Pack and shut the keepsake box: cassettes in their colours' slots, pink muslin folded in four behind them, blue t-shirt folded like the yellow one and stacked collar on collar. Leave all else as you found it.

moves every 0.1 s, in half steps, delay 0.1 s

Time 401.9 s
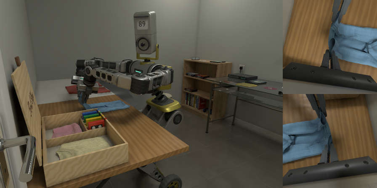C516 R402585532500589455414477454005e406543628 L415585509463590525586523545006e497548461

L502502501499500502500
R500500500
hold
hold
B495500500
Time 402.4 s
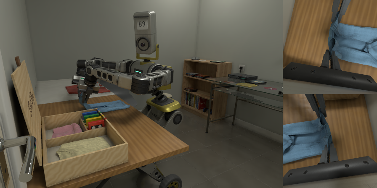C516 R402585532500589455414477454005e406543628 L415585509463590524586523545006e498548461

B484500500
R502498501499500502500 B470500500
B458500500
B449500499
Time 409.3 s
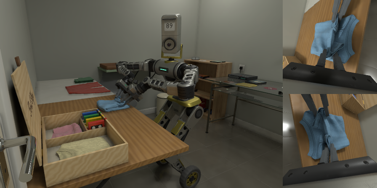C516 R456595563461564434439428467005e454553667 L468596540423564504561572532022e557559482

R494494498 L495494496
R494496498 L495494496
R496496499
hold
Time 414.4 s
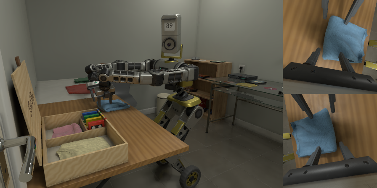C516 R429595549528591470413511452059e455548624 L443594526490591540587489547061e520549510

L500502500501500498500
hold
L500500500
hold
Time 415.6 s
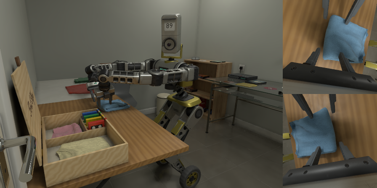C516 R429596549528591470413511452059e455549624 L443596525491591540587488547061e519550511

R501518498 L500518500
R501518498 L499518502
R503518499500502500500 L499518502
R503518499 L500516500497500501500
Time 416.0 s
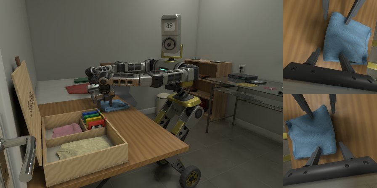C516 R430601549528591470413511453059e455551624 L443601526491591540587488547061e519552512

R502514501 L500514500
R501510498 L500510500
L500506500
R500502500
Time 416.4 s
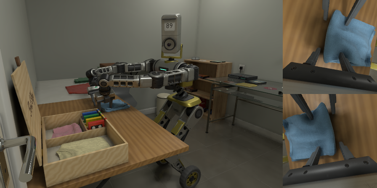C516 R430603549528591470413511453059e455552624 L443602526490592539587489548061e520553511

hold
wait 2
R500504500 L500504500
R502506501 L500506500
R502506501 L500506500
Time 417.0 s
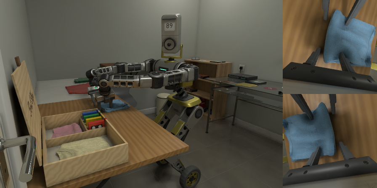C516 R430603549528591470413511453059e455552625 L443603526490592539587489548061e520553511

R500506500 L500506500
L500508500
R500506500 L500508500
hold
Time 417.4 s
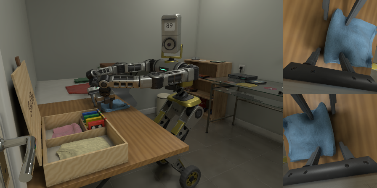C516 R430604549528591470413511453059e455552625 L443604526490592539587489548061e520554511

R500508500 L500508500
R500508500502500501500
L500510500
hold
R500510500
hold
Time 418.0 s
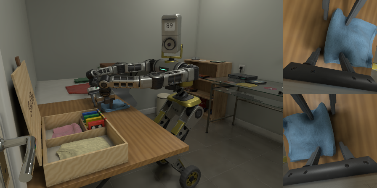C516 R430604549528591470412511453059e455552624 L443604526490592539587489548061e520554511

L500512500
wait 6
R500510500500500500497 L500512500501500498495
R502510501 L502512501
R504510501500500500495 L504512501500500500495
R504510501 L504512501
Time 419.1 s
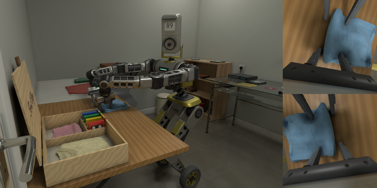C516 R430604549528591470413511453052e455553625 L443604526490591539587489548052e520554510

R502510501502500501495 L502512501500500500495
R503510503 L504512501
R503510503500500500495 L504512501498500499495
R503510503 L504512501
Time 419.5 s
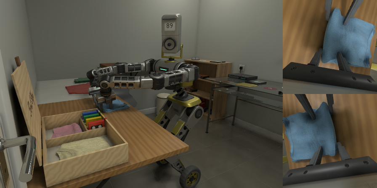C516 R431604549528591471413512453042e455552626 L444604526490591540587488547043e521554509

R502510501500500500496 L502514501498500499496
R504510501 L504512501
R504512501502500501494 L502512501499500502494
R503512503 L504512501
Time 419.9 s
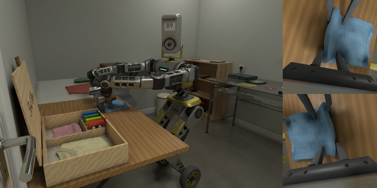C516 R432603550528591470413512453033e454553627 L445604527490591540587489547033e522555508

R501512503501500503497 L502514501498500499496
R503512503 L504514501
R501512503500500500494 L502514501498500499494
R504512501 L504512501
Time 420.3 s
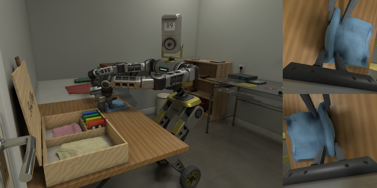C516 R433603550528591471413511453025e454552628 L446604527491591539587489547025e523555507

R502512501500500500496 L502514501500498500496
R503512503 L504514501
R501512503502500501494 L504514501498500499494
R503512503502500501500 L504512501
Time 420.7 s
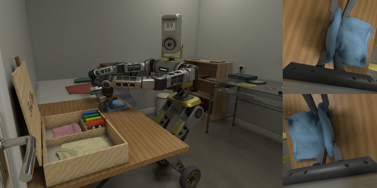C516 R434603551528591470413512453017e454552629 L447604528490591539587489548017e524555506

R502512501502500501494 L502514501500500500494
R503512503 L504514501
R503512503500500500493 L504514501498500499493
R505512504500500500493 L508512502498500499493
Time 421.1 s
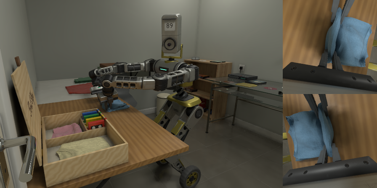C516 R434603551528591470413511453011e453552631 L447603528489591539587489548011e525555505

R509512505502500501495 L509512505499500497495
R509512505502500501495 L509514505501500498495
R505512504503500499495 L506514502
R501512503503500499500
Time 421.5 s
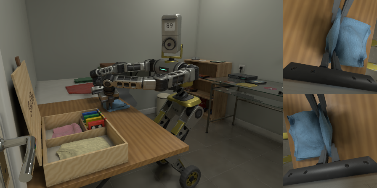C516 R435603552527591470413511453010e453552632 L448603529489591540587490548009e526555503

R501514503
hold
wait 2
R501508503502500501500 L504508499
R501500503501500503500 L504502499498500499500
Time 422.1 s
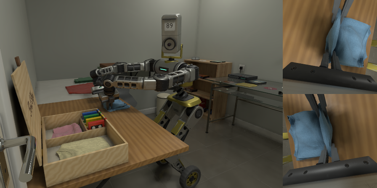C516 R436603552528591470413511453010e453552632 L448603529489591540587490548009e526555503

R503490503 L504492501496500501500
R504480501499500504500 L506482502497500503500
R506470502496500505500 L506470502496502505500
R508462502496500507500 L506462502496502505500
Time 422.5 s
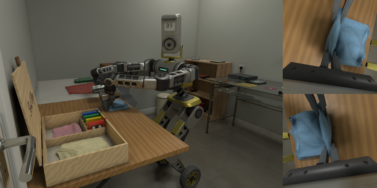C516 R436600552525592470412508453009e452550635 L449600529487592538587492548009e528553501

R509456505496500507500 L509456505496500507500
R511454506495500509500 L511454506497500510500
R513454506495500509500 L515454507497500510500
R515456507495500509500 L514454509495500509500
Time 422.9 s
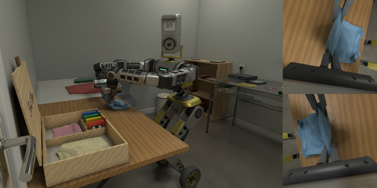C516 R439590553519592466412501453009e452545640 L451590530482592535588499548009e532549497

R518456508495500509500 L516456509495500509500
R518456508495500509500 L518456510495500509500
R518456508495498509500 L520458509495500509500
R518456510494498511500 L520458511494500511500
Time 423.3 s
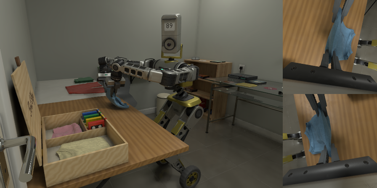C516 R443580555513592463412493453009e452541645 L455580532476592531588507548009e536544493

R520458511494500511500 L520456511494500511500
R522456509495500509500 L520456511494502511500
R522456509495500509500 L520458511495502509500
R520458511494500511500 L520458509497500510500
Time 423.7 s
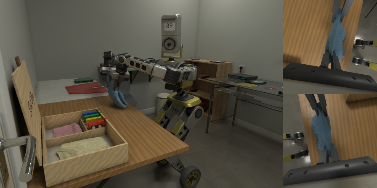C516 R447570557506591459413484453009e452536650 L460571535468591527587516547009e540540490

R518456510494500511500 L518456510496500511500
R515456507495500509500 L514454509494500511500
R511454506495500509500 L513454506495500509500
R511454504495500509500e507472504 L511454506496500507500
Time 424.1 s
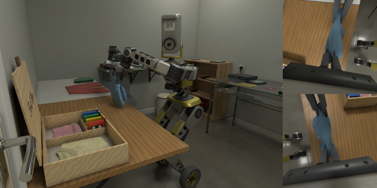C516 R451561559499589455415476454009e453532653 L463561537461589524585525546009e544536489

R511452504495500509500e508470507 L509454505496500507500
R510452503496500507500 L509454505495500509500
R508454502496500507500 L507456504495500509500
R506458502498498508500 L504458501496500507500
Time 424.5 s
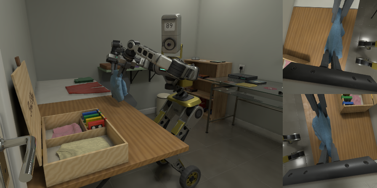C516 R453550560493587452416469455009e455526654 L465550538456587521583532545009e545531489

R504466501498498506500 L503464503498500506500
R502472501496500505500 L501472503498500506500
R500478500 L500478500
R500484500499500504500 L500482500
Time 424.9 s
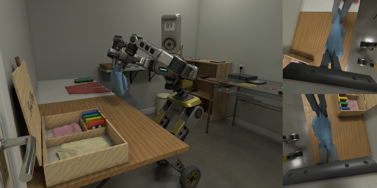C516 R454543560490586450418464455009e456523654 L466543538452586519582536545009e545528490

R500492500499500502500 L500492500499502502500
hold
hold
R500500500
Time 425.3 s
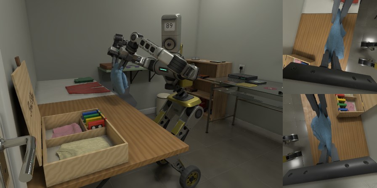C516 R454541560489586450418463455009e456523654 L466541538451585519582537544009e545527490

hold
hold
hold
hold
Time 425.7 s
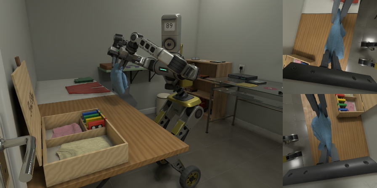C516 R454541560489586450418464455009e456523654 L466541538451585519582537544009e545527490

hold
hold
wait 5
B501500505
B501500512
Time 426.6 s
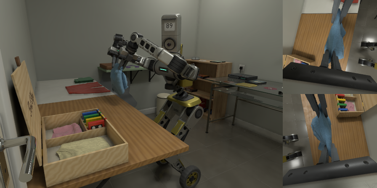C516 R454541560489586450419463455009e456523653 L466541538451585519582537544009e546527490

B501500520
B501500527
R501500498 B501500534
R501500498 L501500498500498500500 B502500542
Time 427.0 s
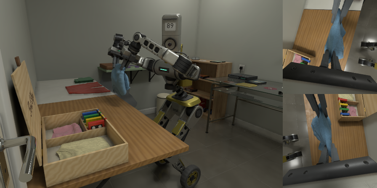C516 R459541549494586449423464447009e452523644 L473541528450585514577537552009e555527489

B502500549
B502500554
B502500559
B503500565
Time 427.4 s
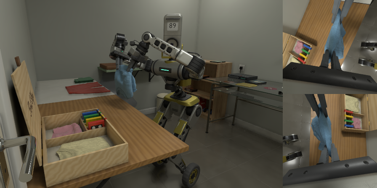C516 R467541533502586449432464437009e446523624 L485541515448585506568537563008e573527488

R501500498 B503500570
L503500499 B503501573
B503501576
B503500579
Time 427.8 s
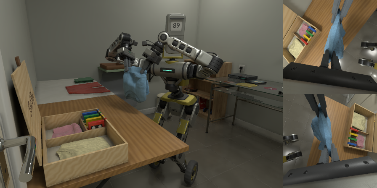C516 R488541509515586451450464421009e444523596 L510541496448585493550537579008e599527492

B503500580
B503500581
B503500581
B503500581
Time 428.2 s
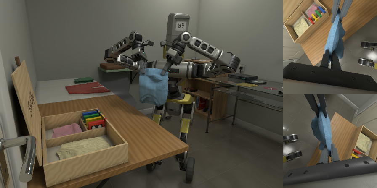C516 R510541494525586455469464412009e449523566 L534542486451585482531537588008e625527504

B503500579
B503501577
B503501574
B503500571
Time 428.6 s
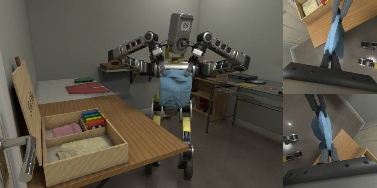C516 R537541484535586463491464407008e461523538 L563542482457585471509537593008e647527520

B502500567
B502500562
B502500556
L498500499 B502500550
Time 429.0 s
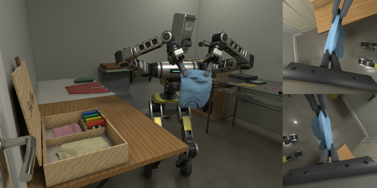C516 R561541480542586470509463407008e475523519 L586541483463585463491537593008e661527537

B502500543
B502500537
R497500501 B501500530
L498500499 B501500522
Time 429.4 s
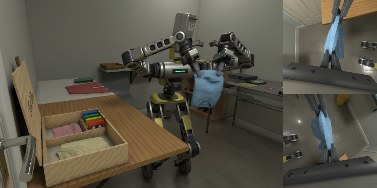C516 R576541480545586476520463409008e486523509 L600542486468585458480537591008e667527548

B500500515
R498500499
B503500501
L498498499 B511500500
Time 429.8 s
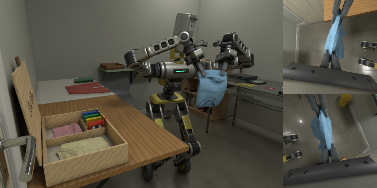C516 R578541481546586476522463410008e488523506 L602541487469585458478537590008e669527551

B520500501
B530500501
B538500500
L501502498 B546500500
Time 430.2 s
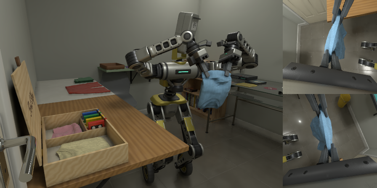C516 R581541469546586476522463410008e491523495 L606541475469585458478537590008e672527539

B552500501
B558500502
B562500501
B565500501
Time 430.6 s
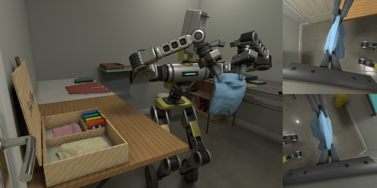C516 R589541441546586477522463410008e498523470 L614541447470585458478537590008e679527515

B567500501
B568500501
B566500501
B564500501
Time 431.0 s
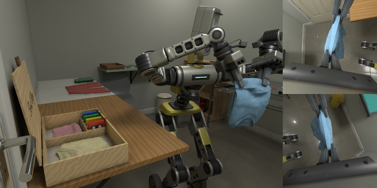C516 R597541415546586477523464410008e507523441 L622542421470585458477537590008e687527486

B561500501
B556500501
B550501501
B543501501
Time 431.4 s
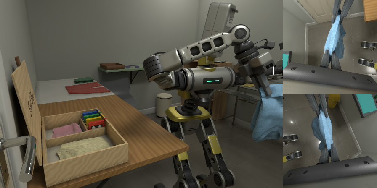C516 R604541391546586477523464410008e514523416 L629542397470585458477537590008e695527462

B535500501
B526499501
B517500500
B508500500
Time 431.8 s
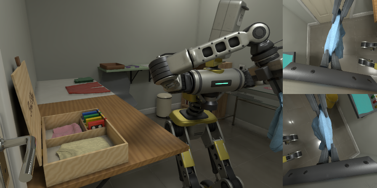C516 R608541379546586477523464410008e518523404 L633542385470585458477537590008e698527451

B502500498
B501500492
B503500484
B504500476
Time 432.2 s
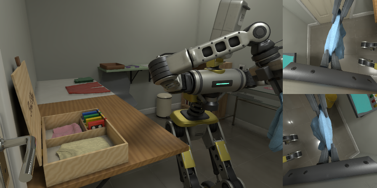C516 R606541378545586476521463409008e516523405 L630541384469585458479537591008e697527447

R498500499 L498500499 B505500469
B506500463
R498500499 B508500456
B509500450
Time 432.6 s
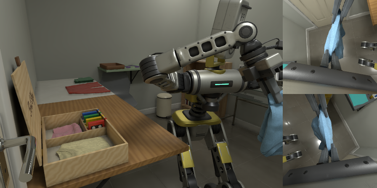C516 R592541375542586471511463408008e506523412 L618541378464585462489537592008e691527433

L498500499 B509499444
B510499439
R498500499 B511499434
L500500500500502500500 B511499430
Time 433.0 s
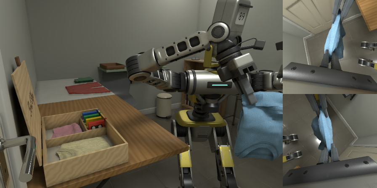C516 R570541372536586464493463407008e493523425 L595541370458585469507537593008e678527411

B511499427
R499498502500502500500 B512500424
B513500421
R500500500 B513499419
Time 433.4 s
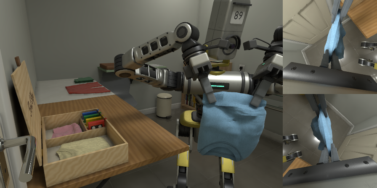C516 R542541375526586456471463412008e479523444 L566541368452585480529537588008e656527387

L498500499 B513498419
B513499419
B513499419
B513499419
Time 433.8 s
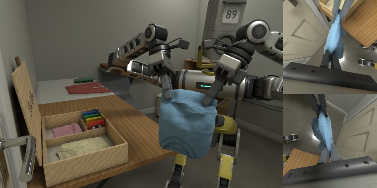C516 R514541386514586451450463422008e470523469 L535541372448585493550537578008e627527369

B513499421
B512499424
B511499428
B511499431
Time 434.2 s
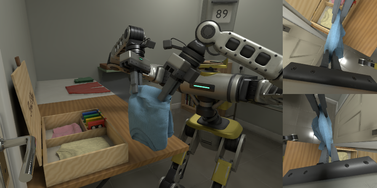C516 R491541402503586449433463436008e468523492 L508541383448585506567537564008e597527359

B511500435
B510500441
B508500446
L502500501 B507499452
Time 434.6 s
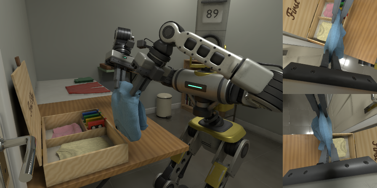C516 R475541418493586449422463449008e470523511 L489541397450585515578537551008e572527356

B507499458
R501500498 L501500498 B506500464
B505500471
B503500479
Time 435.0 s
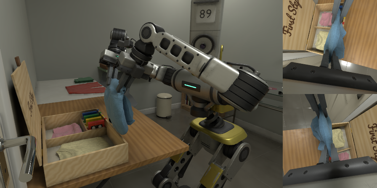C516 R467541430487586450416463459008e473523522 L478541407452585521584537541008e556527356

B502500486
R501500498 L503500499 B501500493
hold
hold
